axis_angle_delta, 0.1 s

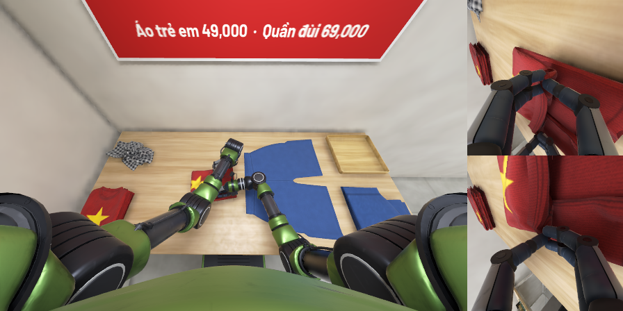R 384 83 848, -9 70 -70, 10 -70 -71, 0, tips 0 -5 141, 12 5 143, -12 6 143. L 534 103 846, -10 70 -71, 10 -70 -71, 0, tips 0 5 141, 12 -8 145, -12 -6 144. Base. Head 0 57. Camera 103 0 1678, 54 0 -84, 0 -100 0

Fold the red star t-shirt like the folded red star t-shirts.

right position: 0.0 -0.2 0.0; rotation: 0.96 0.16 0.22 0.1; thumb: 0.0 2.0 -1.3; index: 0.0 -1.7 -0.9; middle: 0.0 -1.7 -0.9
left position: 0.0 -0.2 0.0; rotation: 0.99 0.12 -0.01 0.3; thumb: 0.0 -2.0 -1.2; index: 0.0 1.9 -1.0; middle: 0.0 1.8 -0.9
